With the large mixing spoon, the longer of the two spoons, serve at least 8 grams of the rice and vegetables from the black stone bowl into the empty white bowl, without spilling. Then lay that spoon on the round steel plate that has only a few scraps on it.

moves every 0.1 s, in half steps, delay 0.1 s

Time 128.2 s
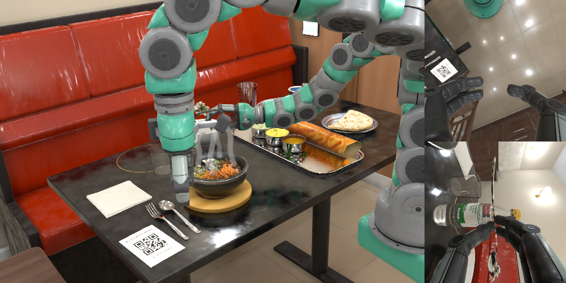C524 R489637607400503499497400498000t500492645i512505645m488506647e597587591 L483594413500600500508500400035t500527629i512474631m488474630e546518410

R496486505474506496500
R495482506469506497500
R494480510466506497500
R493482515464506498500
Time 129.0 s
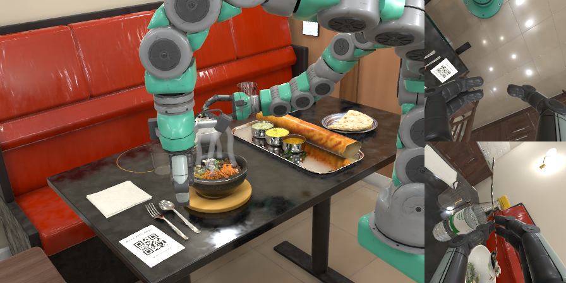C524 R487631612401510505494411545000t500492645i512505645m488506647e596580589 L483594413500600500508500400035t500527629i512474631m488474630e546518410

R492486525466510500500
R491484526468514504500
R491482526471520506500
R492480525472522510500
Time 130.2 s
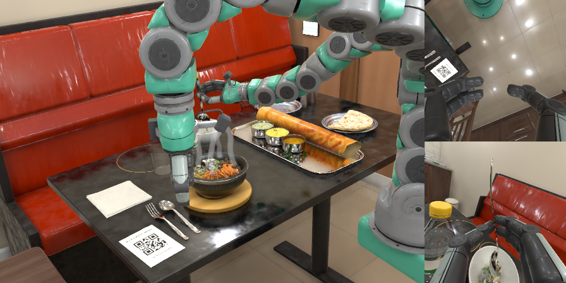C524 R483621632409508540535465587000t500492645i512505645m488507647e591577580 L483594413500600500508500400035t500527629i512474631m488474630e546518410

R504492532472522510500
R504496530472522510500
R505500531471524509500e488510471
R507500532472524508500e487512470
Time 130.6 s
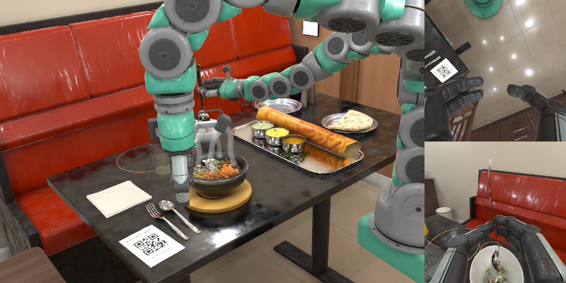C524 R483620638415511551549484586000t500493645i512505645m488507647e589577577 L483594413500600500508500400035t500527629i512474631m488474630e546518410

R508498533474522509500e485512471
R509504532472522510500
R512502532471522512500m500484492
R518506531471516515500
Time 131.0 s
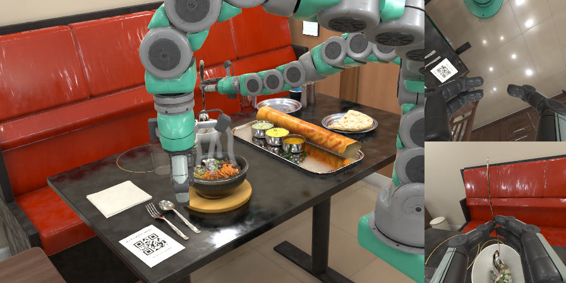C524 R486621647423519561563509577000t500493645i512505645m488508647e586580571 L483594413500600500508500400035t500527629i512474631m488474630e546518410

R522502535471510518500
R527508536470504519500
R530508539470502522500
R531514537472500523500
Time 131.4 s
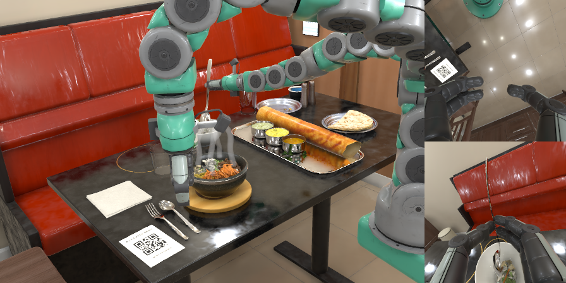C524 R491622654424521561565531570000t500493645i512505644m488508647e588578577 L483594413500600500508500400035t500527629i512474631m488474630e546518410

R531516537472498523500
R531524535470498522500 L500500500
R528524532472498523500
R522520530473498522500
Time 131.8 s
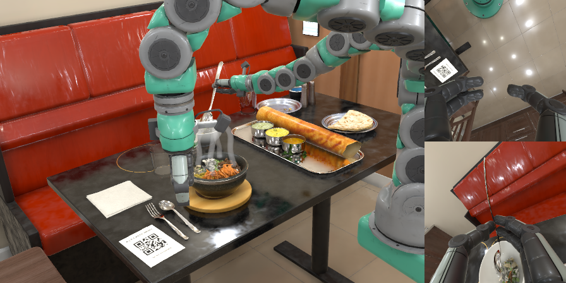C524 R497627662420520556556559559000t500493645i512505644m488508647e594577591 L483594413500600500508500400035t500527629i512474631m488474630e546518410

R520520526476498519500
R517518517481498516500
R509512511488500511500i500480489m500482491
R505504507
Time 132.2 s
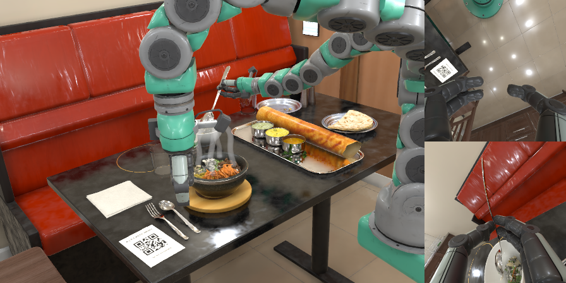C524 R500630666418519553548572550000t500493645i512505644m488508647e597580596 L483594413500600500508500400035t500527629i512474631m488474630e546518410

R502502501499498502500
hold
hold
R500500500
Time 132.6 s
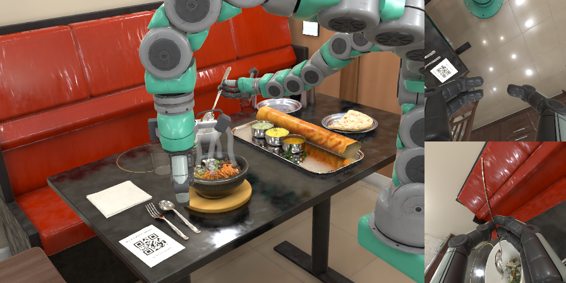C524 R500631666417518553547573549000t500493645i512505644m488508647e597580597 L483594413500600500508500400035t500527629i512474631m488474630e546518410

hold
hold
hold
hold
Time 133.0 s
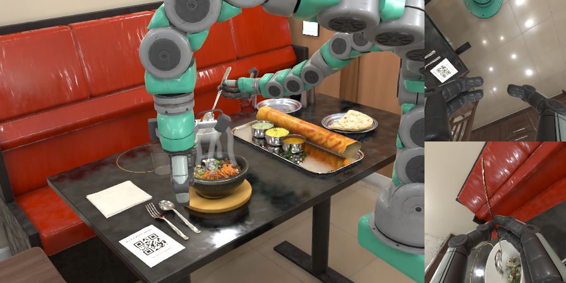C524 R501631666417518553547573549000t500493645i512505644m488508647e597580597 L483594413500600500508500400035t500527629i512474631m488474630e546518410

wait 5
Ri500481490
hold
hold
hold
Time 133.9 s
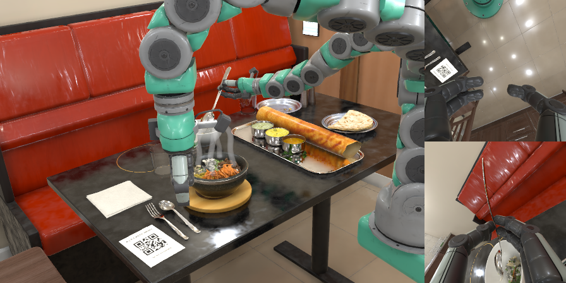C524 R501631666417518553547573549000t500493645i512505645m488508647e597580597 L483594413500600500508500400035t500527629i512474631m488474630e546518410

hold
hold
hold
hold
hold
hold
hold
hold
hold
hold
hold
hold
hold
hold
hold
hold
hold
Rm500481490
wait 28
Ri500482490m500481490
hold
hold
hold
hold
hold
R497494497503498500500
R495486496508496497500
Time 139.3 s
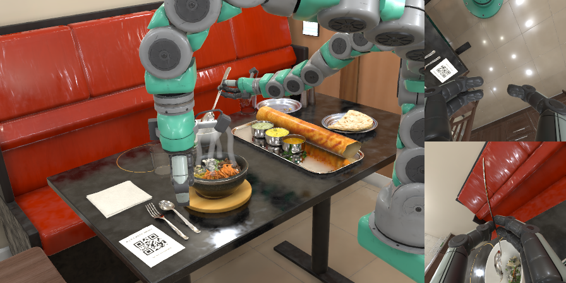C524 R501631666417518553547573549000t500493645i512505645m488508647e597580597 L483594413500600500508500400035t500527629i512474631m488474630e546518410

R492476491515494492500
R489470488523490488500
R486466483529486488500
R486464480530486487500
